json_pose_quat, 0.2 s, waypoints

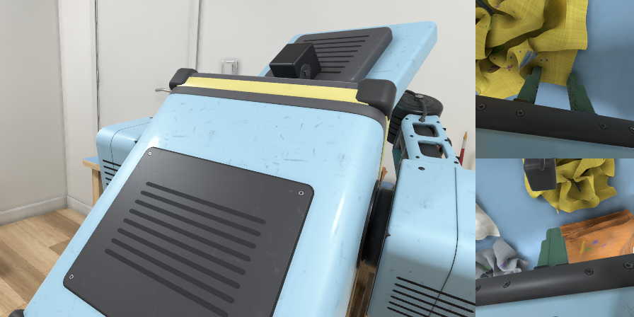R 587 65 910, 17 0 -98, 98 1 17, 0. L 622 217 795, 5 -4 -100, -85 52 -6, 40. Base. Camera -307 -187 1058, 85 48 -23, 51 -86 9
{"right": {"position": [0.587, 0.065, 0.910], "rotation": [0.062, 0.700, 0.708, 0.061], "gripper": 0.000}, "left": {"position": [0.622, 0.217, 0.795], "rotation": [0.012, -0.491, 0.871, -0.028], "gripper": 0.040}, "base": [0.000, 0.000, 0.000]}

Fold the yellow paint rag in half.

{"right": {"position": [0.588, 0.065, 0.910]}, "left": {"position": [0.625, 0.215, 0.792], "rotation": [0.009, -0.491, 0.871, -0.020]}}
